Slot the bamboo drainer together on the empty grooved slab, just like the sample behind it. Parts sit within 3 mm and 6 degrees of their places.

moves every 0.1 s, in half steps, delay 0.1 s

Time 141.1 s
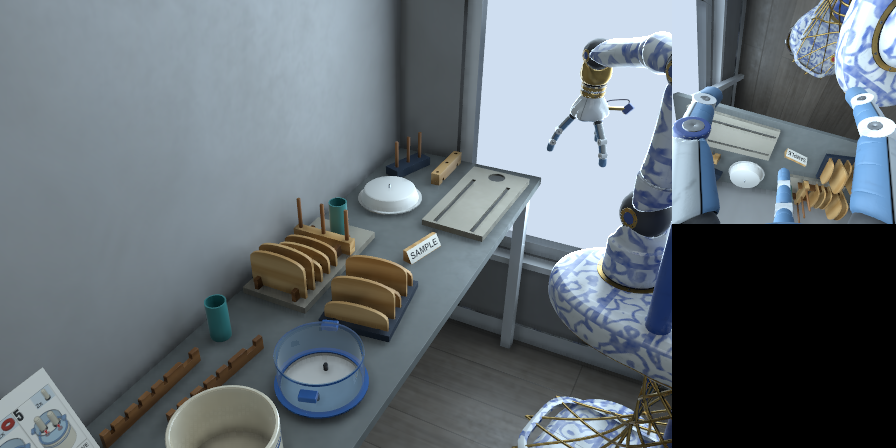C532 R656693644500600499431500427142t500418647i571541647m429541647e673613567

hold
B500501500
B501505501
B502510502
B503515503
B503519503
B504524504
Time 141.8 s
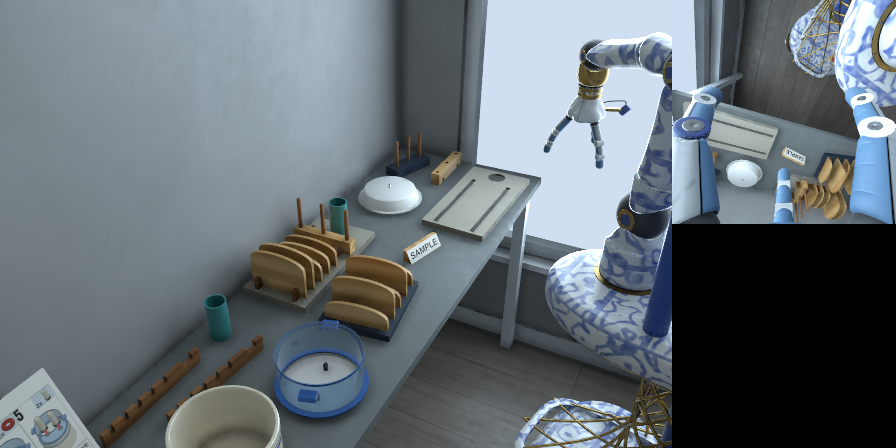C532 R652693641500600499432500427142t500418647i571541647m429541647e669613563

B505529505
B506534506
B506537507
B506541507
B507545508
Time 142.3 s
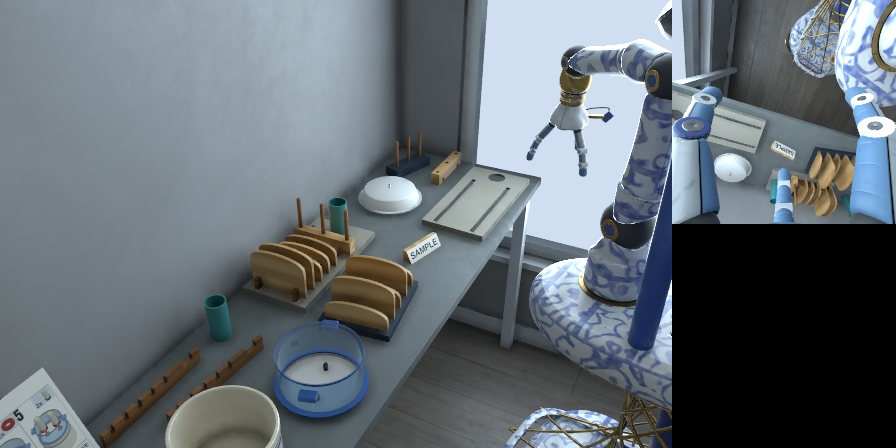C532 R636693630500600499433500425142t500418647i571541647m429541647e654613552

B508548509
B509551509
B509555509
B509558510
B509559511
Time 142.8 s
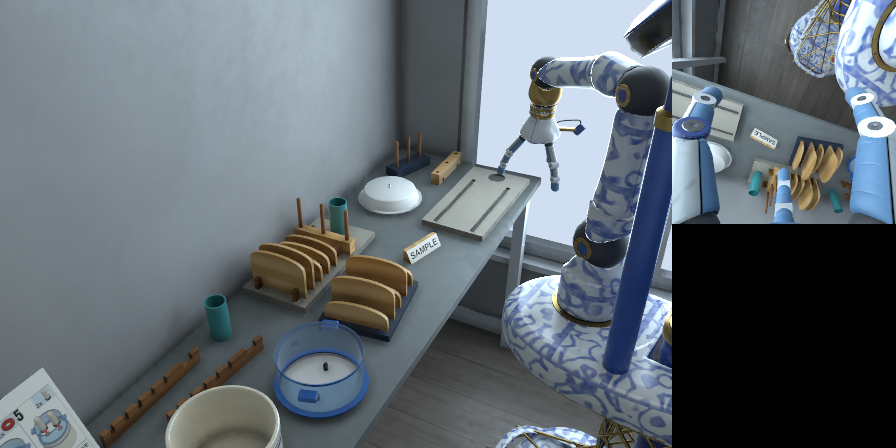C532 R613693612500600499436500423142t500418647i571541647m429541647e632613533

B510561511
B511562511
B511563511
B510564512
B510565512
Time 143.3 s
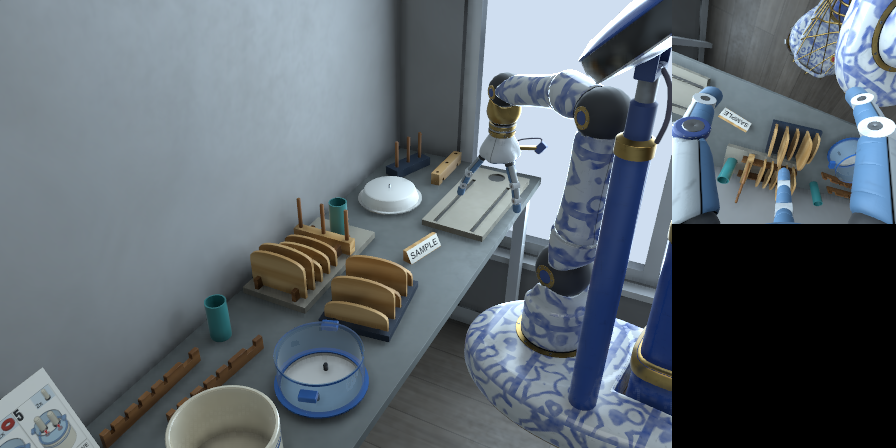C532 R584693588500600499439500421142t500418647i571541647m429541647e607613511

B510565511
B511564511
B510563511
B510562511
B510560511
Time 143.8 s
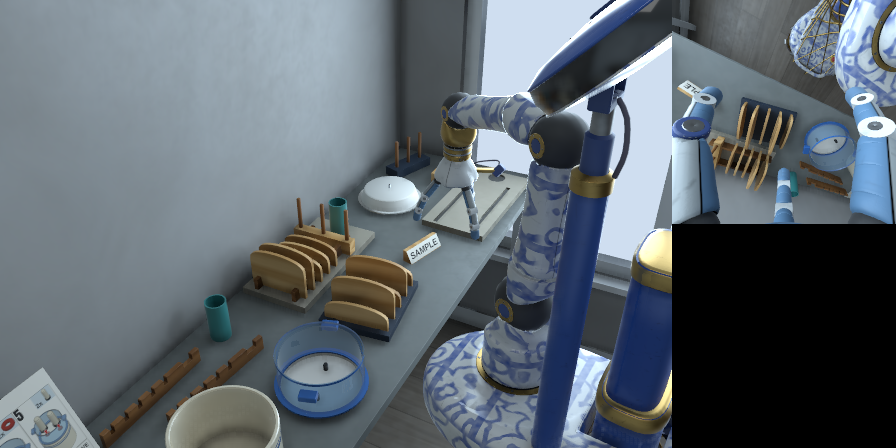C532 R556693563500600499442500418142t500418647i571541647m429541647e582613487

B510559511
B509556510
B509553509
B508551509
B508548509
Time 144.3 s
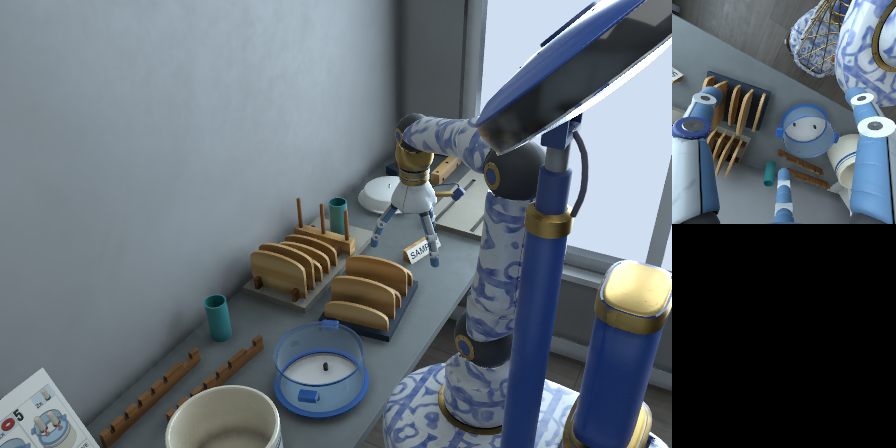C532 R533693539500600499446500416142t500418647i571541647m429541647e562613465

B507544508
B507540507
B506536506
B506532506
B505527505
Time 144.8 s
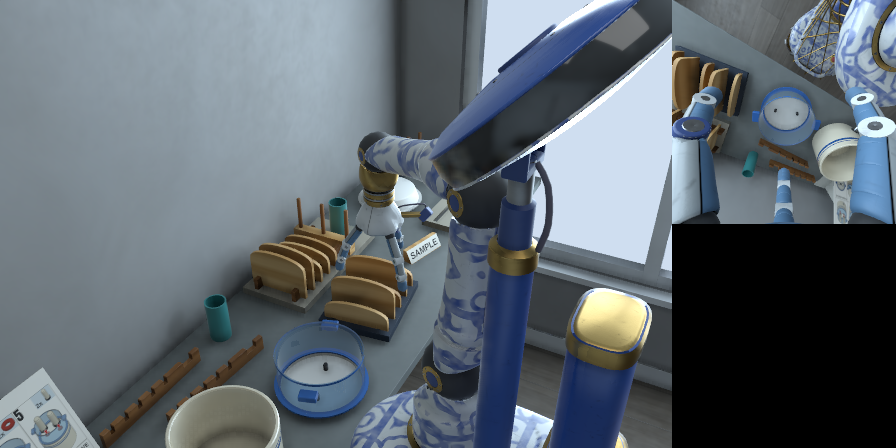C532 R516693522500600500448500415142t500418647i571541647m429541647e548613449

B504522504
B503518503
B502513502
B501508501
hold
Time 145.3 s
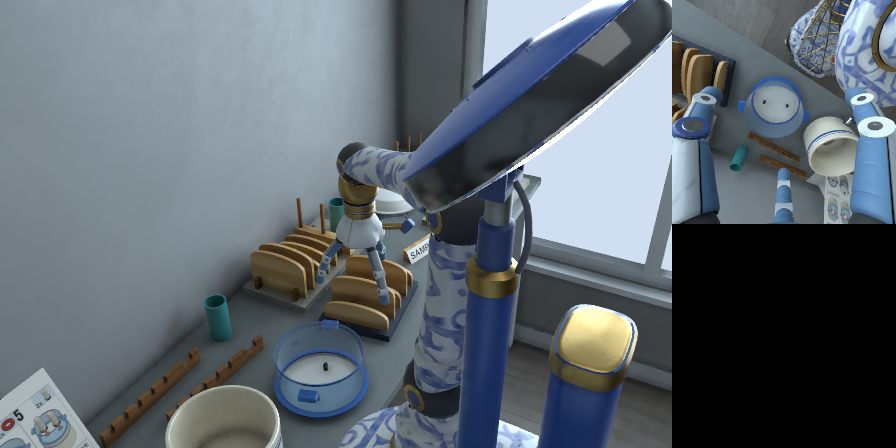C532 R508693514500600500449500414142t500418647i571541647m429541647e542613442

hold
hold
R477510499500508500500t500505500i495497500m505497500
R453520498501518503500t500511500i491495500m509495500
R427530498501526503500t500511500i490494500m510494500
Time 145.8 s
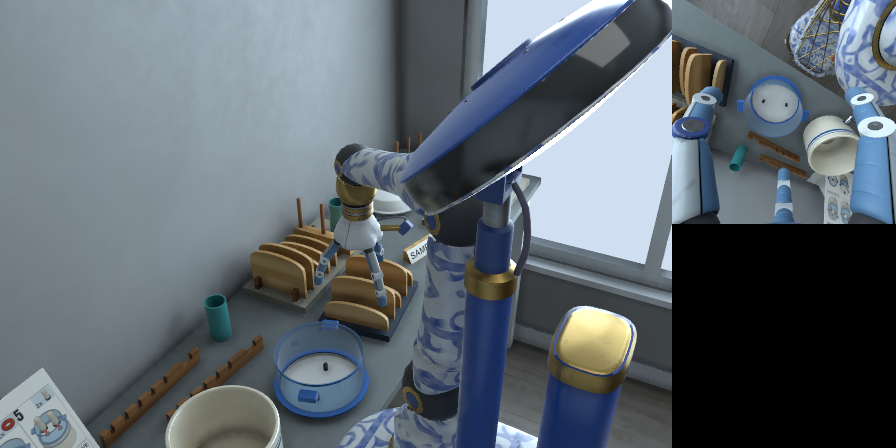C532 R505695513500600500445500416140t500421647i567539647m433539647e540613444

R411536498501532503500t500509499i491495499m509495499
R403542497501536504500t500507500i491495500m509495500
R398544498501538504500t500505500i490494500m510495500
R396544497501538504500t500506500i490494500m510494500
R396544497500538506500t500507500i490494500m510494500
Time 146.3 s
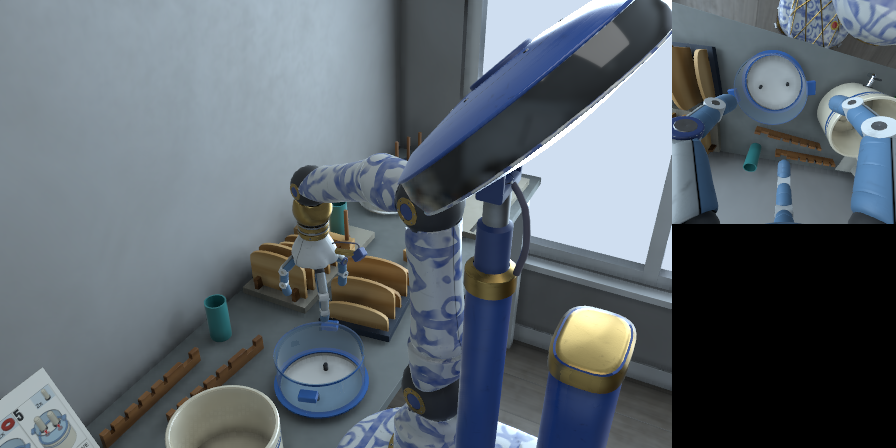C532 R481705513499600501422499437107t500435647i552530647m448530647e528614455

R399544496502538507500t500508500i490494500m510494500
R398544498502538507500t500508500i490494500m510494500
R396542497500538506500t500508500i490494500m510494500
R396544497500538506500t500508500i489494500m510494500
R398544498500538506500t500508500i489494500m511494500
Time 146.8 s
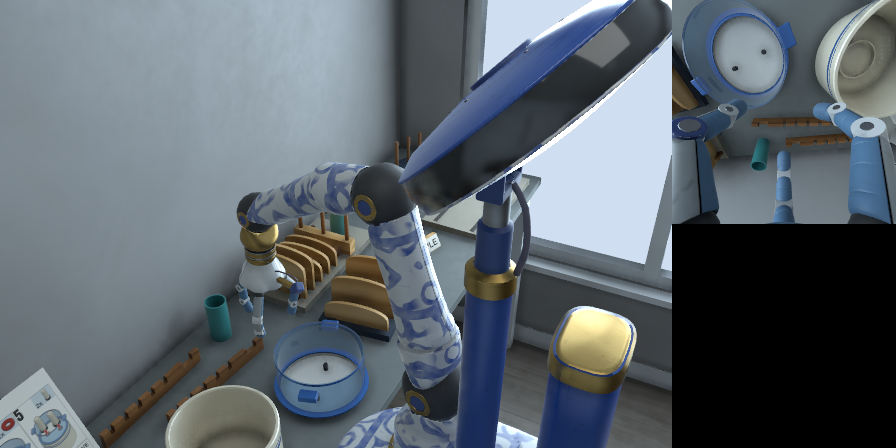C532 R454717512496600502406497467075t500448647i537521647m463521647e512619466

R398544498500538506500t500511500i495497500m506497500
R396542497500536506500t500512500i495497500m505497500
R396544497500538506500t500512500m503498500
R398544498500538506500t500503500i495497499m505497499
R398544500498538506500t500513496i481489492m519489492
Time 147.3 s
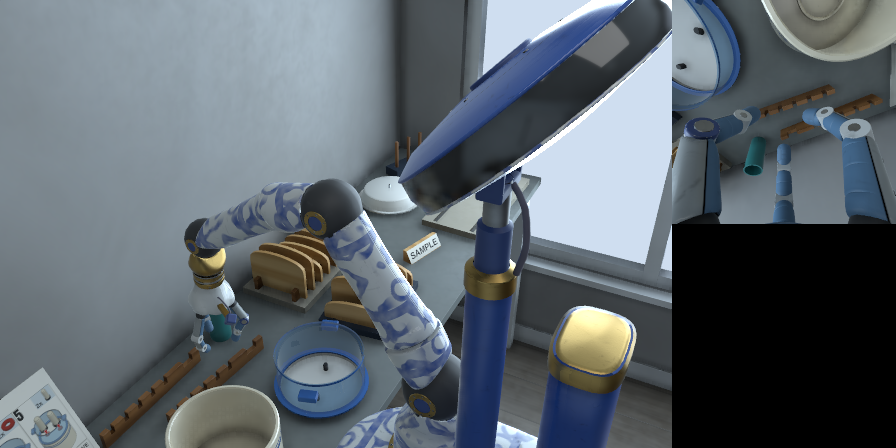C532 R427728512493600504400493501050t500465647i527516647m473516647e491631471

R398542500498538508500t500505500i499500500m501500500
R402542499500538508500t500509498i493496498m507496498
R416538499500536506500t500498501i509505503m491505503
R429532499500536506500t500498501
R444528499498536508500m493504502
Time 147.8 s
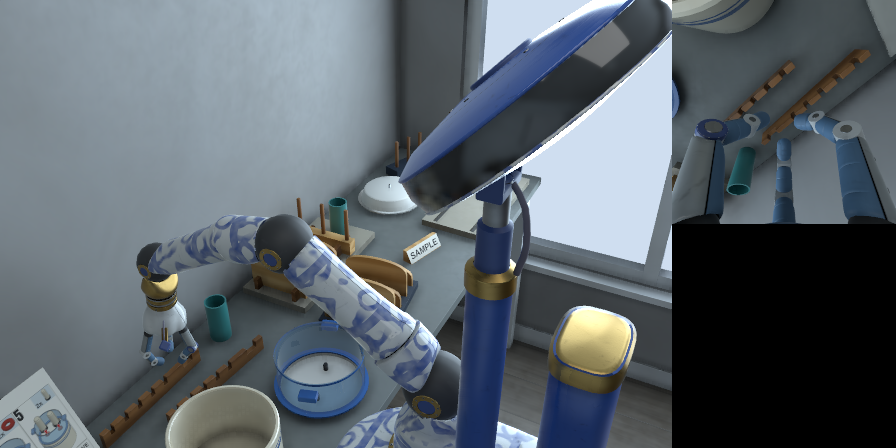C532 R402739511491599505407490534036t500472645i521512645m479513645e474648472

R449532501498532508500
R443548501501520504500t500499500
R439564500
R454566498
R475554501
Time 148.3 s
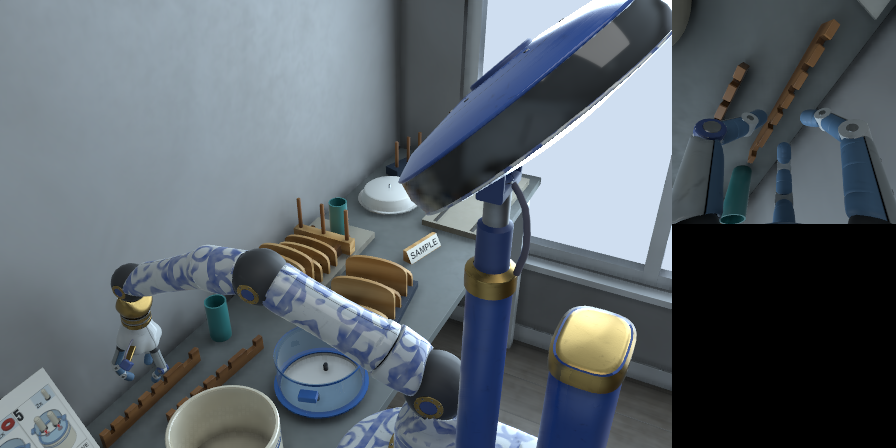C532 R387752511489599507415487552045t500469646i526515646m474515646e463666473

R491530501499498502500
hold
hold
hold
hold
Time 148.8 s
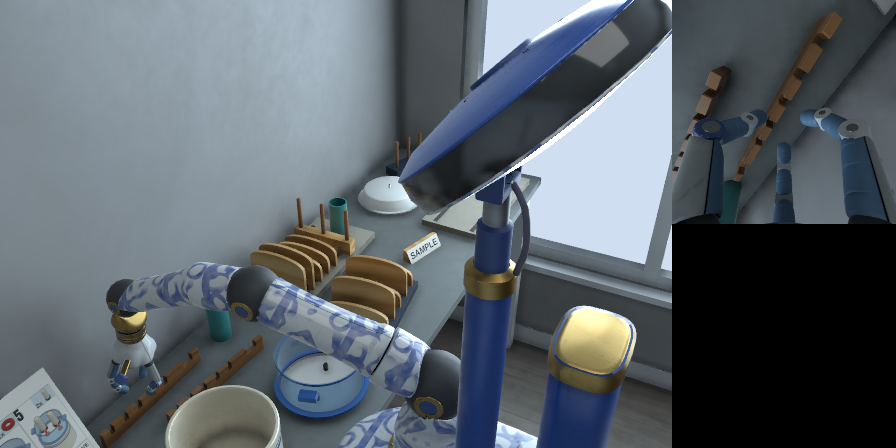C532 R385757511489599506415487551045t500469646i526515646m474515646e462670474

R500516500502500501500t500502500i498499500m502499500
R499532502t500508500i493496500m507496500
R499544502t500511500i490494500m510494500
R501546503t500511500i490494500m510494500
R502540501t500511500i490494500m511494500
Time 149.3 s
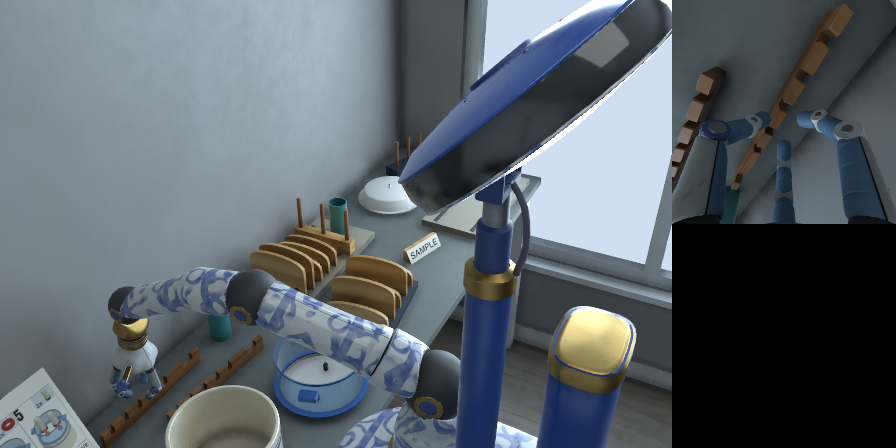C532 R385764511489599507415487551028t500478646i519511647m481511647e461674475

R500530500t500504499i495497498m505497498
R500516500t500513493i483490489m518490489
R500508500t500524484i471483476m529482475
Rt500530479i468480469m532480468
Rt500530479i473481473m527481472
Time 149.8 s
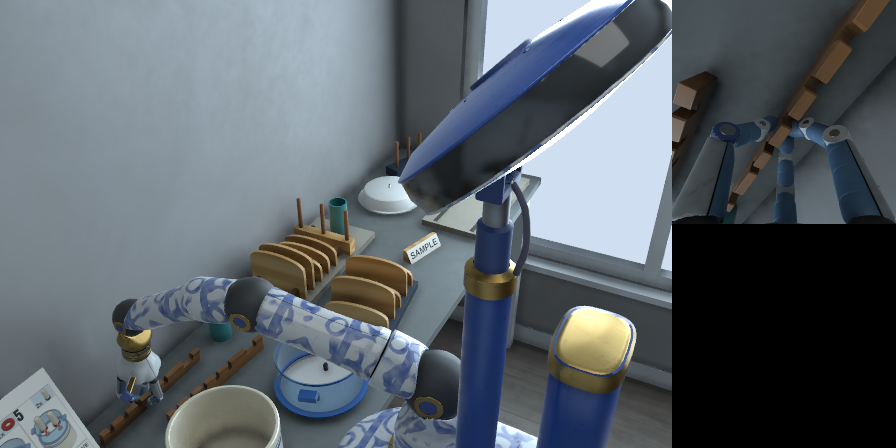C532 R385770511488599507415486551006t500485645i505507642m495507642e460676475

Rt500530480i473480473m528480472
hold
hold
R500494500
R500474500
R502450501
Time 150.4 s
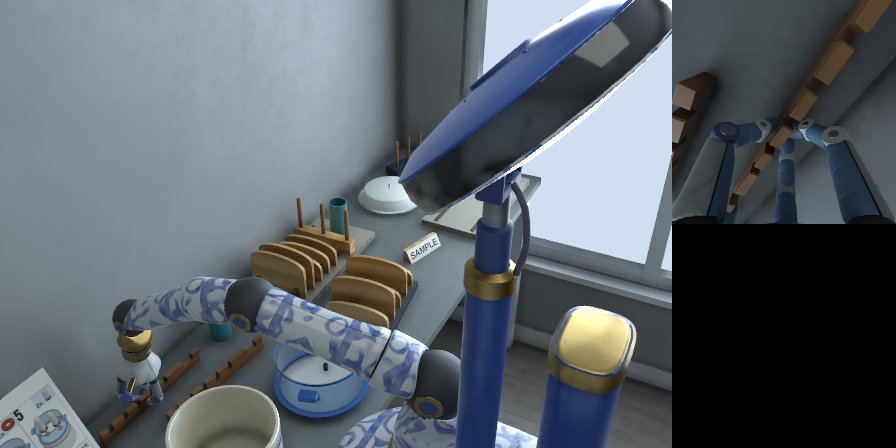C532 R385769511488599507415486551005t500486645i505507642m495507642e461675475

R504422501
R508402502
R511390505
R516390509
R523392513
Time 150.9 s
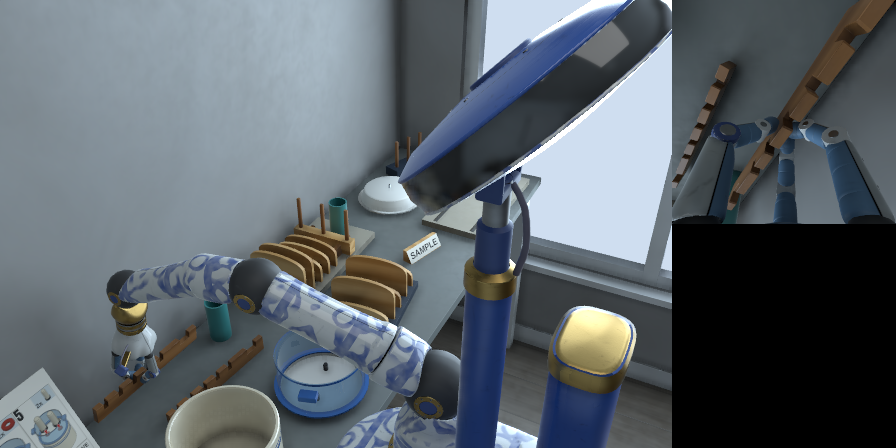C532 R387746512488599507415486551005t500486645i505507642m495507642e466661474

R535398517
R549408526
R563422534501500498500
R579448543499500496500
R592474549497500495500
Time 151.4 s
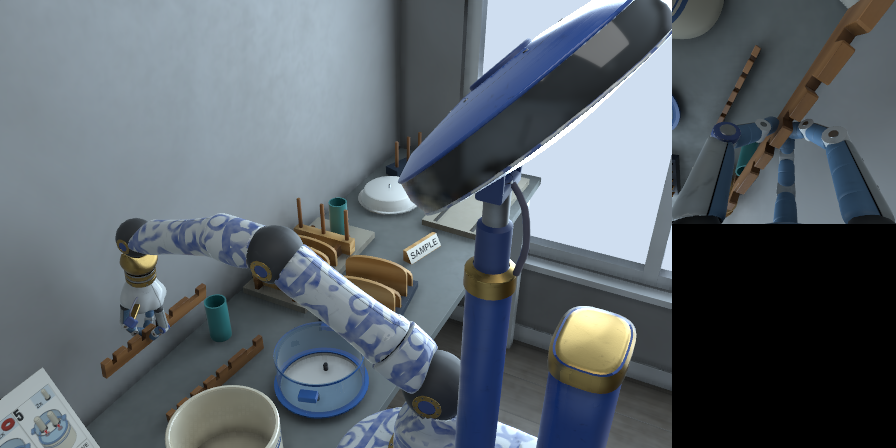C532 R399722519488599507415486551005t500486645i505507642m495507642e477645474

R597492553497502495500
R597500553499502496500
R597502553499500496500
R599502554499500496500
R599502554499502496500
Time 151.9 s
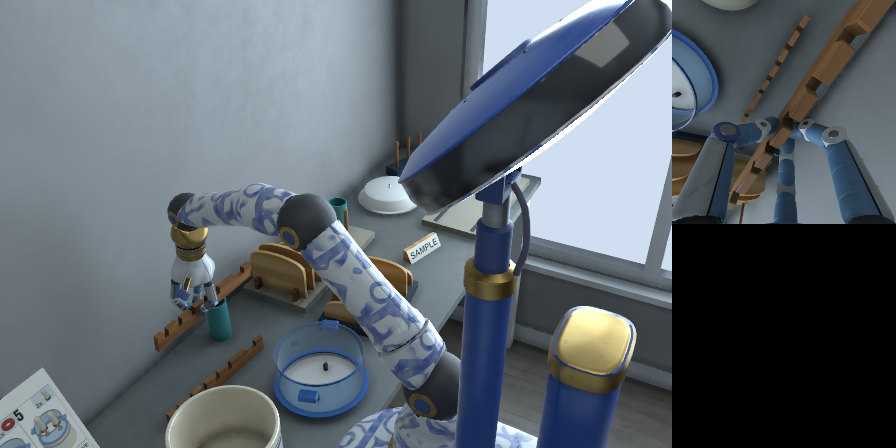C532 R425721533491599506415490551005t500486645i505507642m495507642e491635479

R597502551497502495500
R597502551
R597502553499500496500
R599502554499500496500
R599502554499500496500
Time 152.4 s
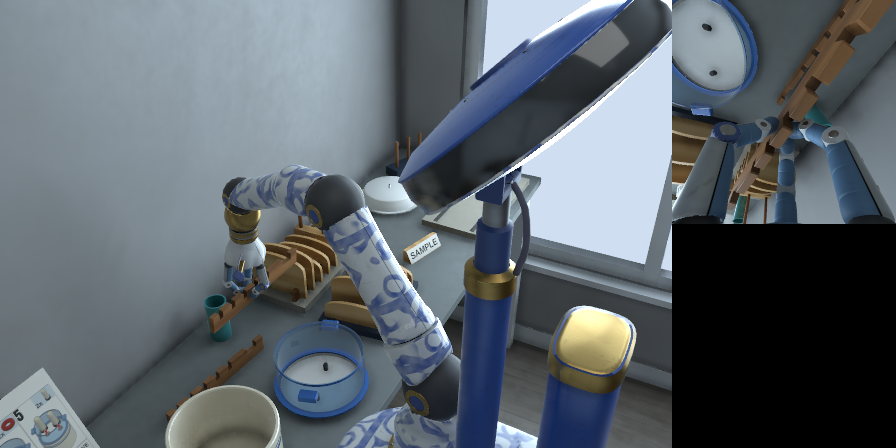C532 R451722546494600504415493552005t500486645i505507642m495507642e501631483

R599502554499500496500
R597502551499502496500
R597502551499502496500
R597502553e522506524
R597502553499500497500
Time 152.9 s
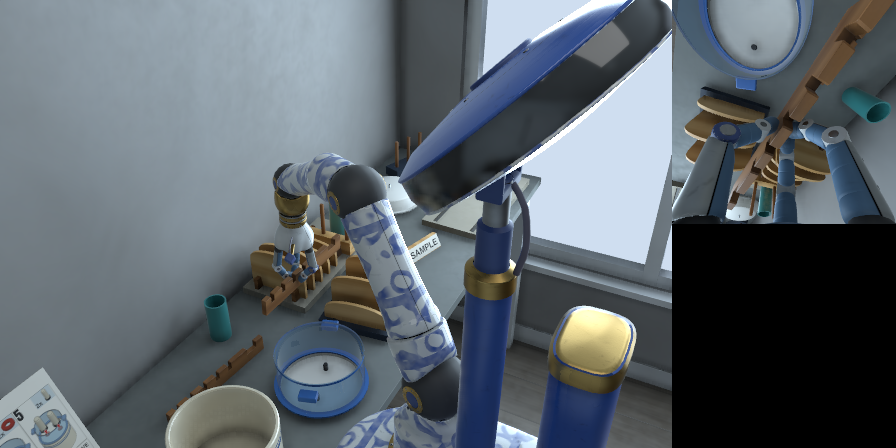C532 R477723560497600503415496553005t500486645i505507642m495507642e509630489

R599502554499500496500
R599502552499502496500
R597502553499502496500
R597502553
R597502553499500496500
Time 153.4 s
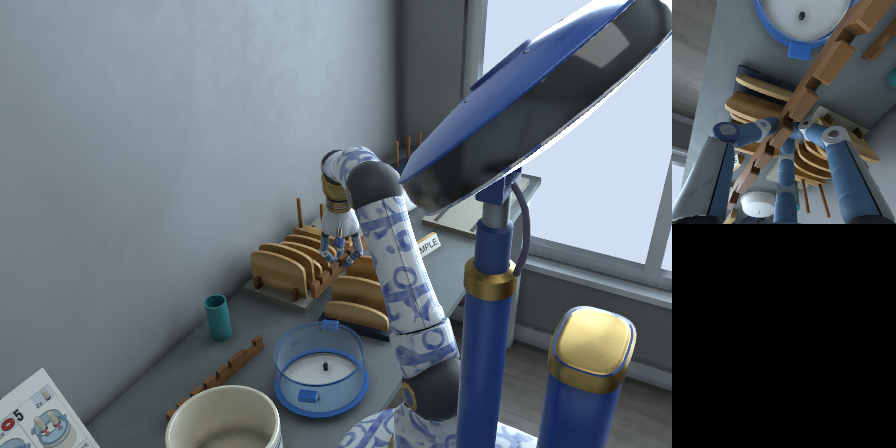C532 R503723574500600502416499554005t500486645i505507642m495507642e517634498

R597502551
R599502552499500497500
R597502551499502497500
R597504553499502496500
R595510552500500494500
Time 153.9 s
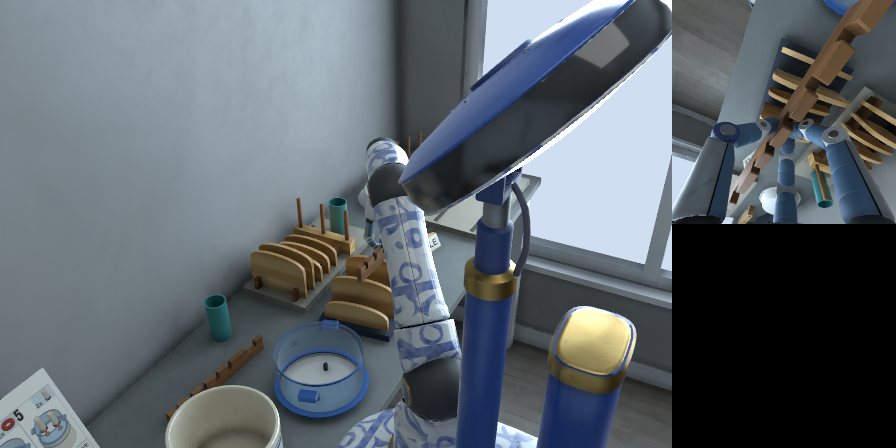C532 R529724588502600500416502554005t500486645i505507642m495507642e527644510

R595518550500500494500
R586540546
R576562540
R554582529
R534590519
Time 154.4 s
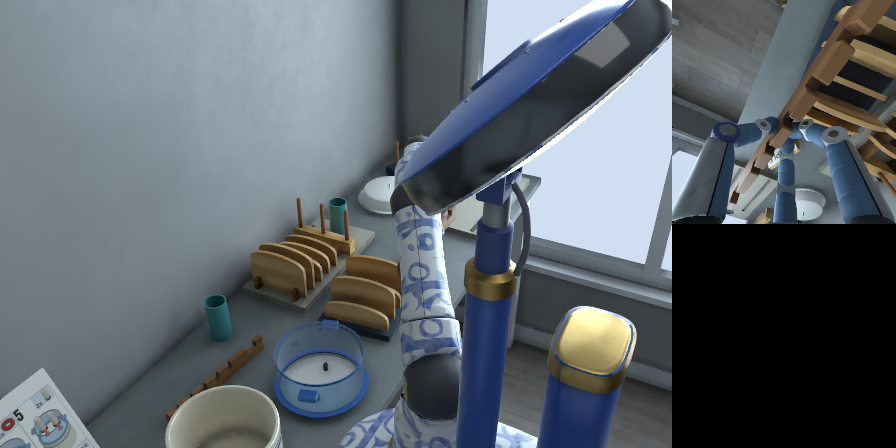C532 R551734599505600499416505554005t500486645i505507642m495507642e537660521

R516578509
R507558504
R502532501
hold
R498500499
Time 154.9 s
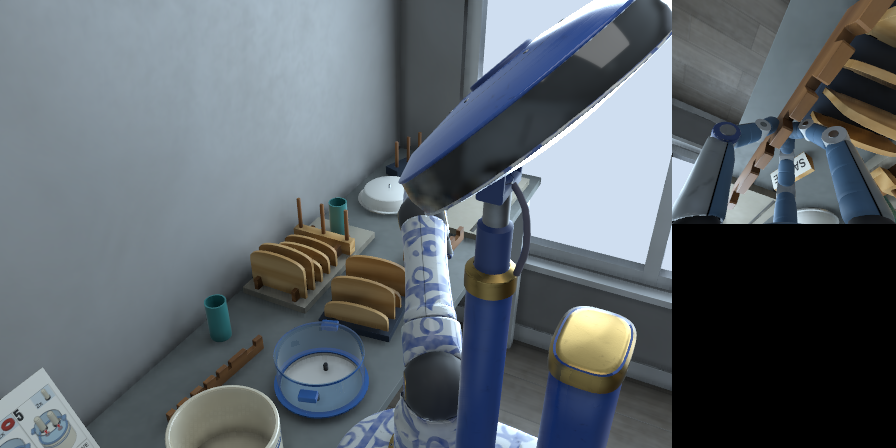C532 R555750601505600499416505554005t500486645i505507642m495507642e539666524

hold
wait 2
B500499500
B500495500
B500490500
B500484500
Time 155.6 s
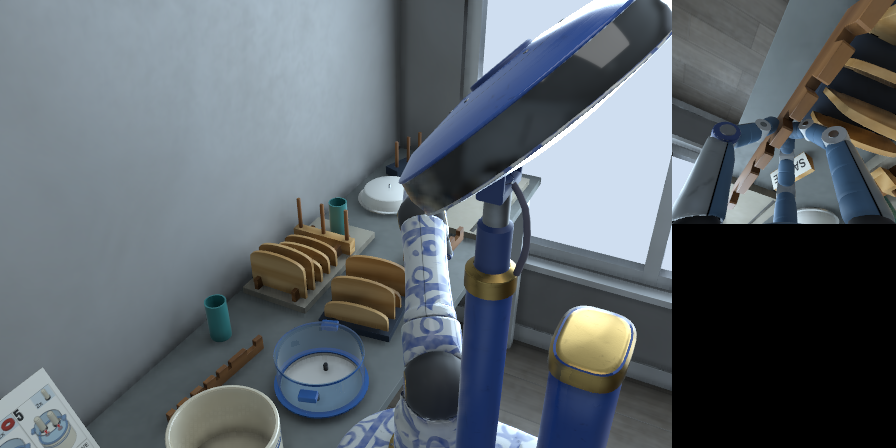C532 R555750602505600500416505554005t500486645i505507642m495507642e539666526

B501478500
B501472500
B501467500
B501463500
B501459500
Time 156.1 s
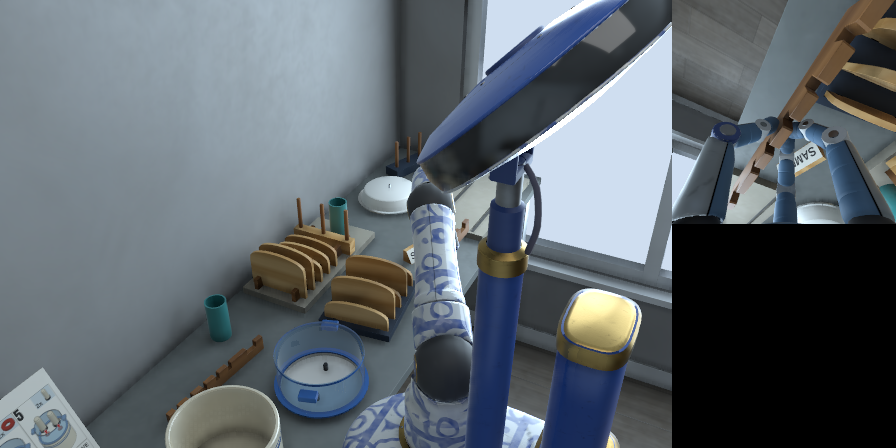C532 R562750614505600500416505554005t500486645i505507642m495507642e547666539

B501455501
B501452501
B501450500
B501447500
B501445500
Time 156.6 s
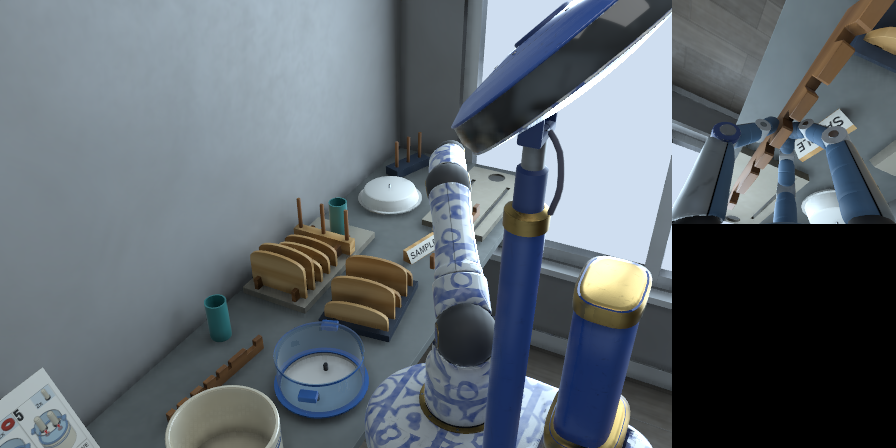C532 R574750636505600500416505554005t500486645i505507642m495507642e559666561

B501445500
B501446500
B501445501
B501446500
B501448500
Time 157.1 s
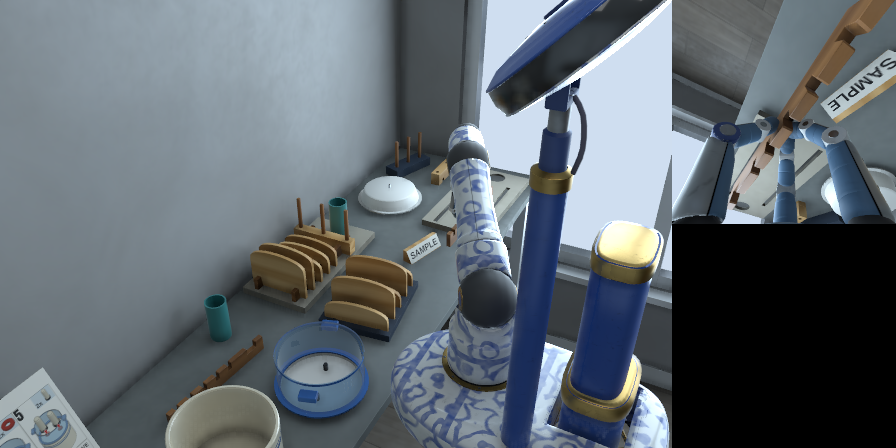C532 R588750661505600499416505554005t500486645i505507642m495507642e573666587

B501450500
B501452501
B501456500
B501460500
B501464500
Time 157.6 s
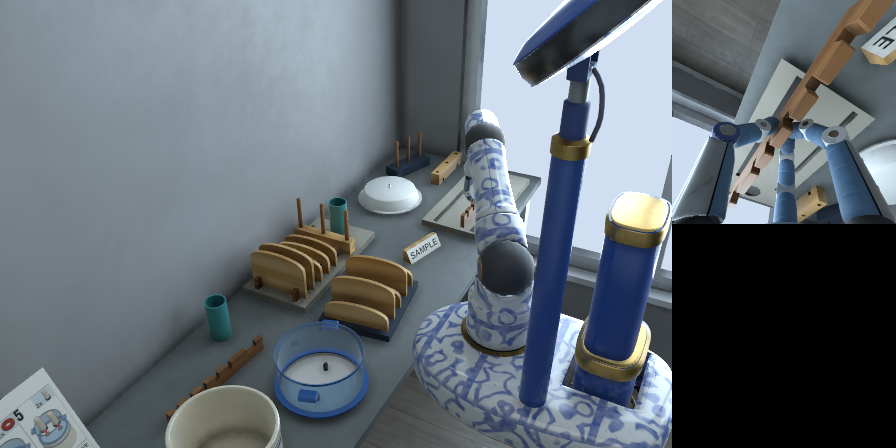C532 R600750683505600499416505554005t500486645i505507642m495507642e585666608

B501469500
B501474500
B500480500
B500485500
B500490500
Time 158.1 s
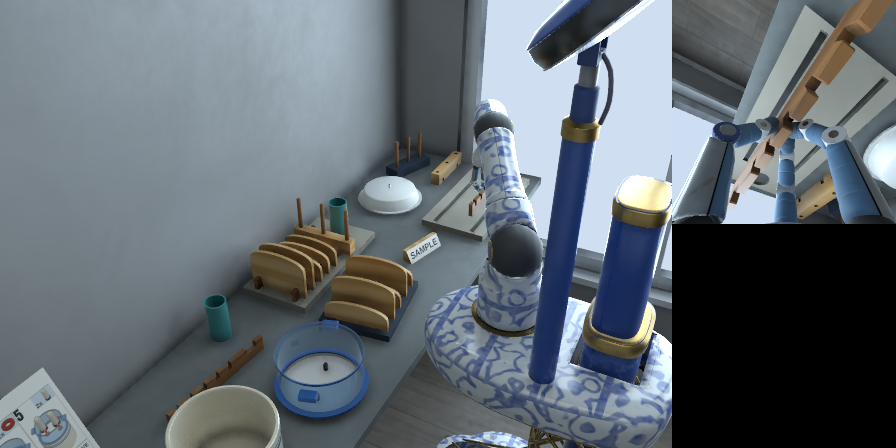C532 R607750696505600499416505554005t500486645i505507642m495507642e592666619

hold
hold
hold
hold
hold
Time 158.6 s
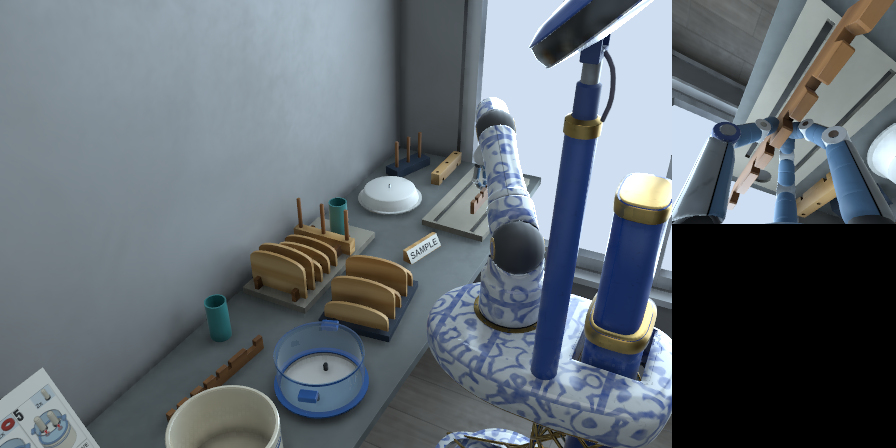C532 R608750697505600499416505554005t500486645i505507642m495507642e592666620

R502514494501500503500
R505528491503500505500
R506536494503500505500
R503534497
R498522499
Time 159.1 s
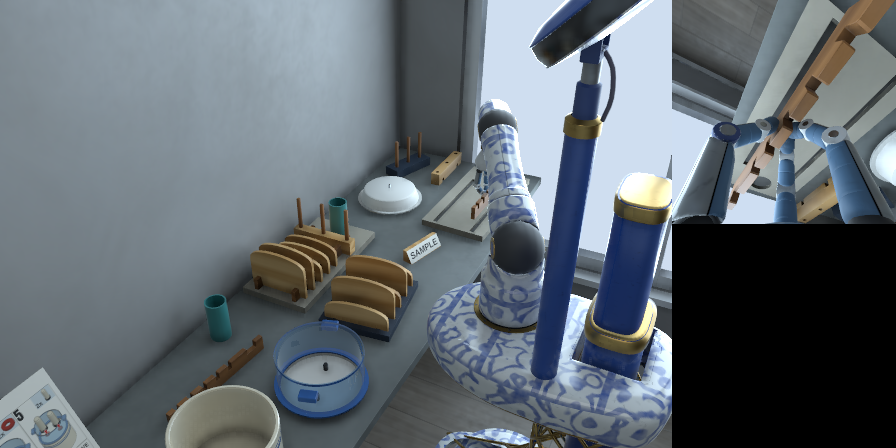C532 R609756696502600501416502554005t500486645i505507642m495507642e593667620

R498508499
hold
hold
hold
hold
R498516499497500503500
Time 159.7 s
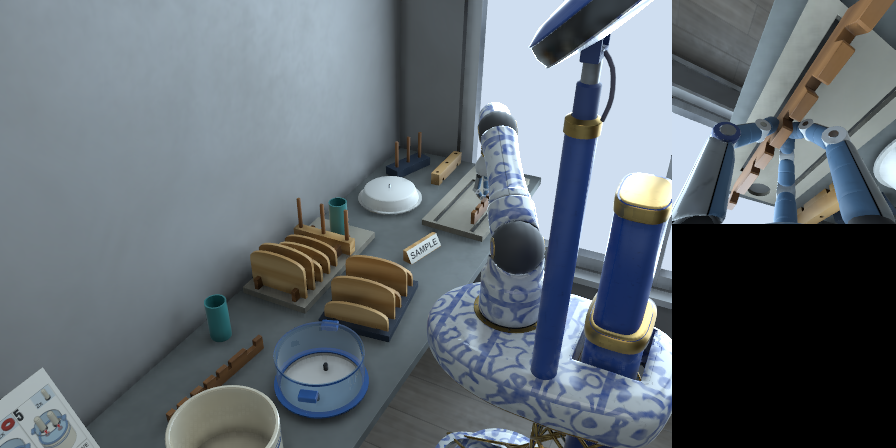C532 R609758696502600501416501554005t500486645i505507642m495507642e593667621

R498532499494500505500
R500532500
R500518500
R500512500
R501510503
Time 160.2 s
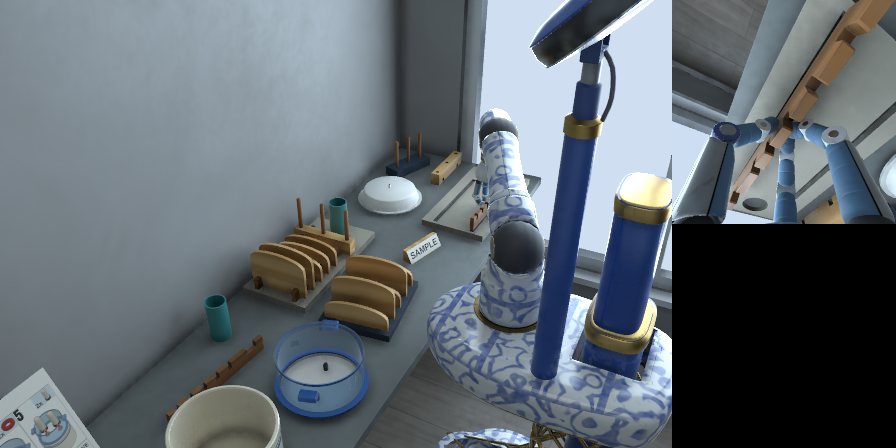C532 R608764696500600498416501554005t500486645i505507642m495507642e595672622

R502510501503500499500
R499510497505500497500
R499506497503500497500
hold
hold
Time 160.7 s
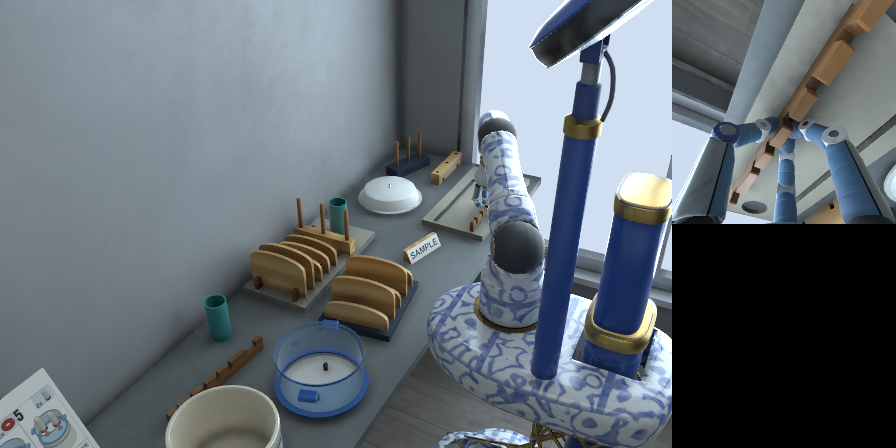C532 R608767696502600500416501554005t500486645i505507642m495507642e594672622

R500500500
Rt500523486i478484481m522484480
R500502500t500508496i492494495m508494495
Rt500499500i501500500m499500500
R500504500t500499500m499501500
Rt500499500i501501500m499501500
Rt500499500i501501500m499501500
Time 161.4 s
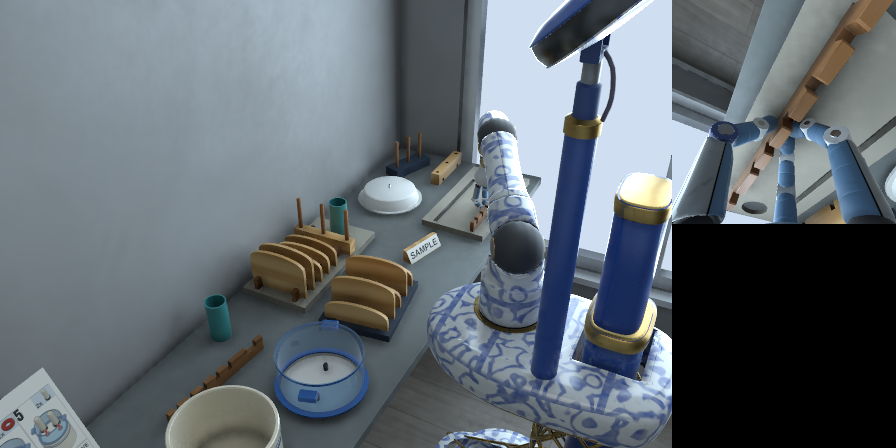C532 R608767696502600500416502554011t500483645i507509643m493509643e594672622

Rt500494500i507503501m493503501
Rt500488500i513505502m487505502
R500494500t500490501i514504503m486504503
R498474499t500495501m489503502
R497448497t500499501i506501502
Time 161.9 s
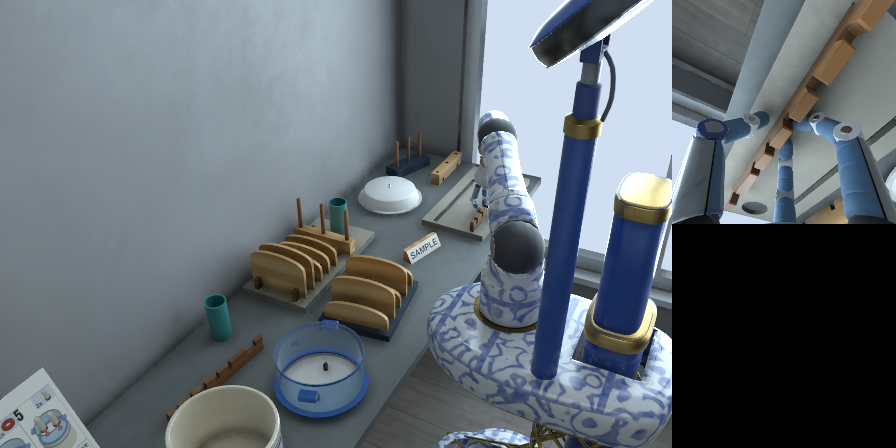C532 R608765696502600500416501554036t500472646i521513645m479513646e594671622

R494422492m497501501
R487404488i502501501m498500501
R475398478
R462404467
R448422452i501500500
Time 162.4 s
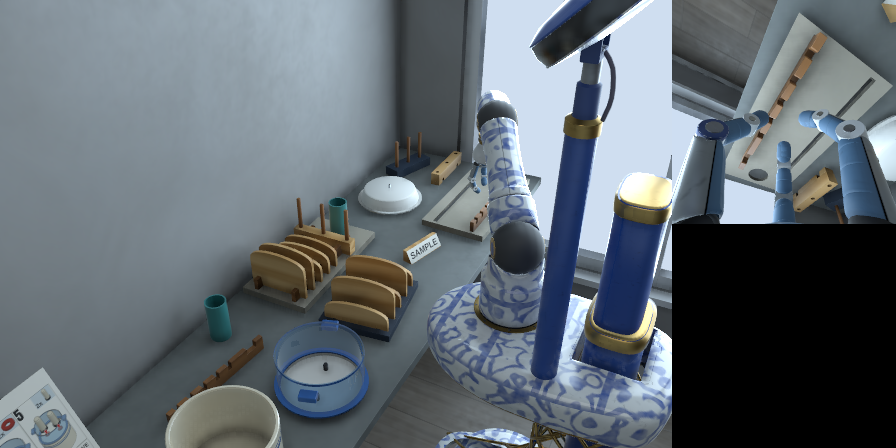C532 R603742691502600501416501554041t500472646i524514647m475514647e590654614

R433440439497500501500
R423464430495502503500
R418482426
R416494426
R416496426495500503500
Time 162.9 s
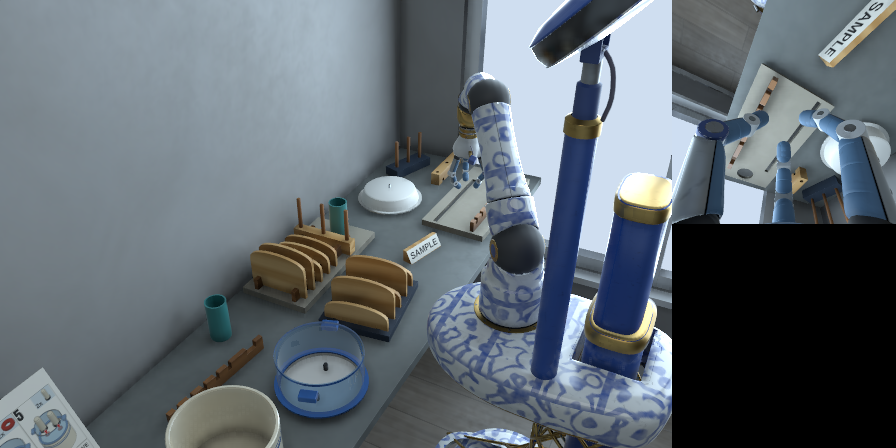C532 R584733674501600499416501555041t500472646i525514647m475514647e581637600

R416496426
R417494424
R419494425497500501500
R419494425497502503500
R418496426495502503500
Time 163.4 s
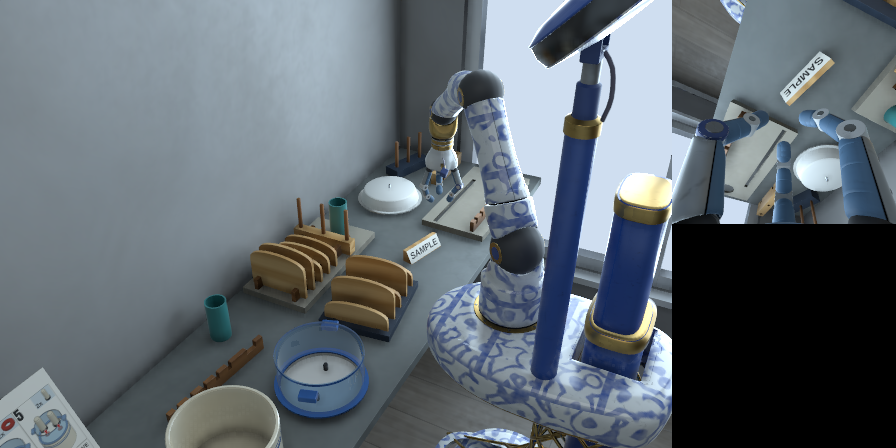C532 R562732654499600497417501555041t500472646i525514647m475514647e574628586

R416494426
R416494426497500501500
R417494424497500503500
R419496425
R419496425495500503500
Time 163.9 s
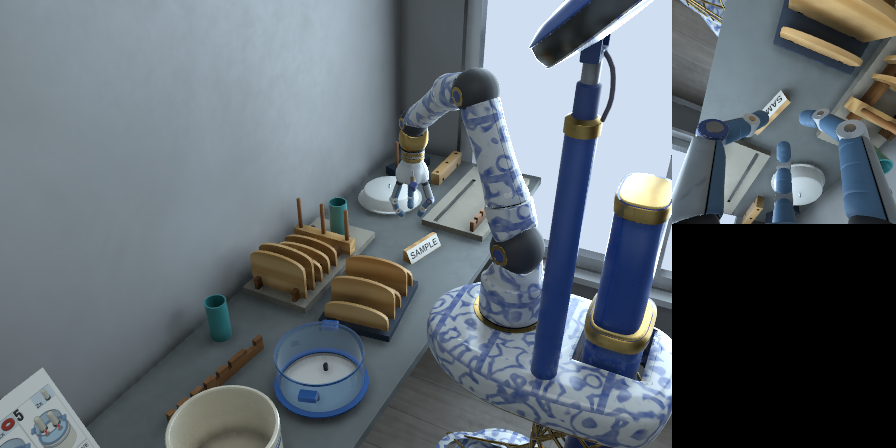C532 R540730634498600496417500556041t500472646i525514647m475514647e570623575

R419494425
R418494426497502501500
R418496426497502503500
R416496426
R419494425497500503500
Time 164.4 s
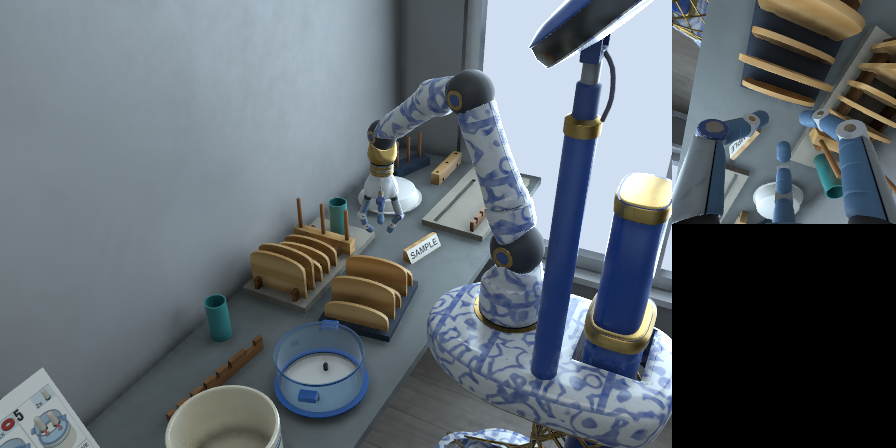C532 R518729614496600494417501556041t500472646i525514647m475514647e565621567

R417494424
R418494426497500503500
R418496426
R418494426497502503500
R419494425
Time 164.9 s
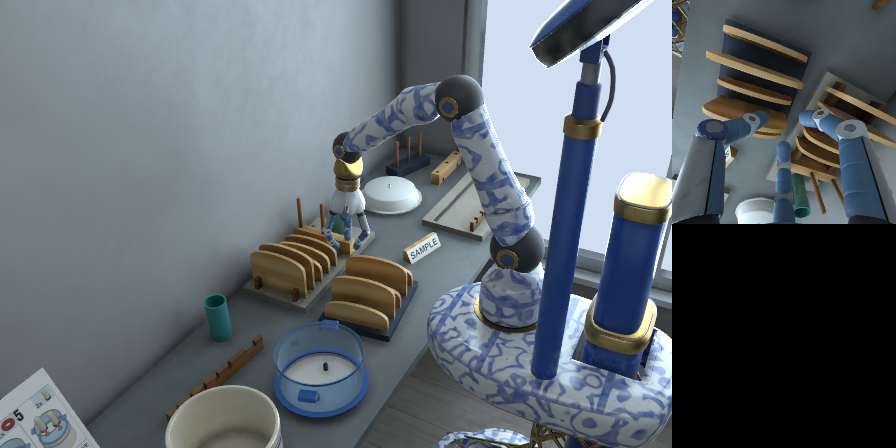C532 R496728595495600492418500557041t500472646i525514647m475514647e558623562

R419496425497500501500
R419496425497500503500
R418494426
R418494426497502503500
R419494425
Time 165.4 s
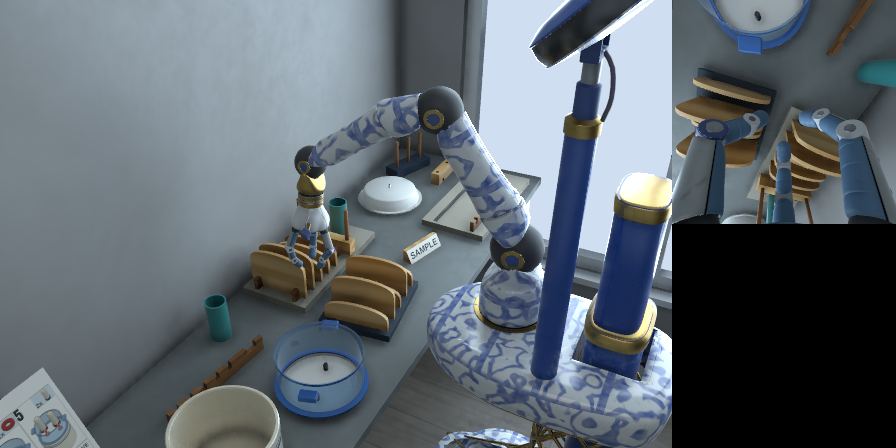C532 R474726575494599490418500558041t500472646i525514647m475514647e547627558

R419496425497500503500
R421496425497500503500
R418496426
R418494426497500503500
R418494426
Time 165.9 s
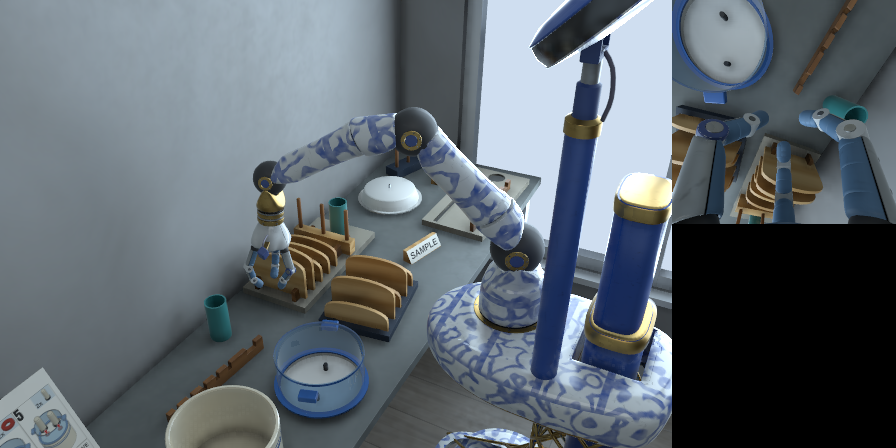C532 R452725555493599488418501558041t500472646i525514647m475514647e533636552

R418498426497502503500
R420506427497502503500
R425526431497502503500
R433548439
R446574452497500503500
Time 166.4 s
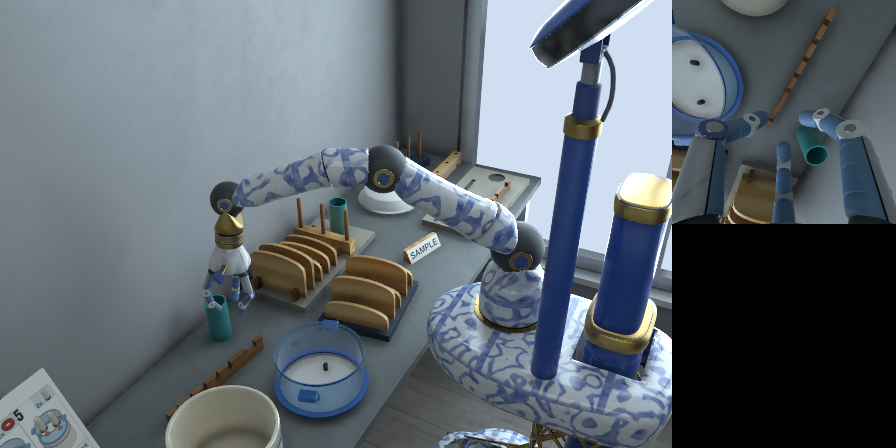C532 R432730536492599487419501559041t500472646i525514647m475514647e518655545

R459594464
R473602479
R485602489
R493584496
R498562499
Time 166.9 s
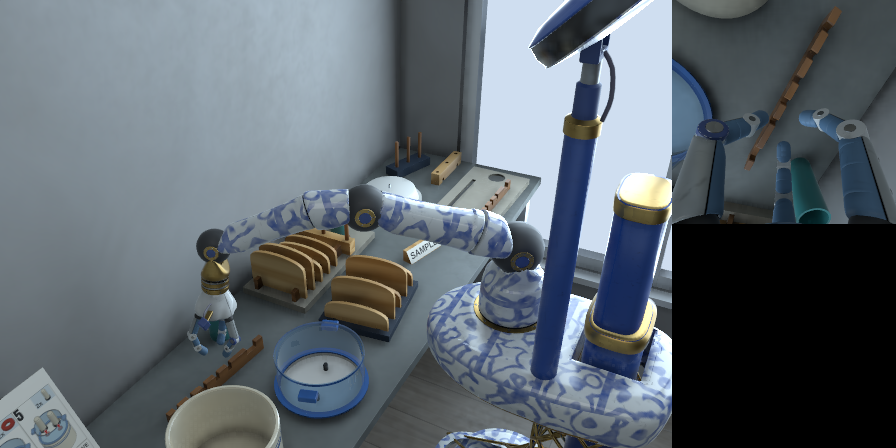C532 R425755530491599486419501559041t500472646i525514647m475514647e510672542

R500532500
hold
hold
hold
hold
R499524504t500502500i497499500m503499500
